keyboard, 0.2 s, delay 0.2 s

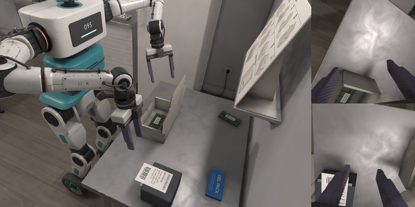R -45 603 507, 16 98 -7, 40 0 92, 56. L 69 605 943, 21 95 -21, 96 -15 26, 100. Base. Camera 741, 3 64 77, 100 -5 0

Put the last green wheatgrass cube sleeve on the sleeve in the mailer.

L> d7 r1 w3 k1 q1
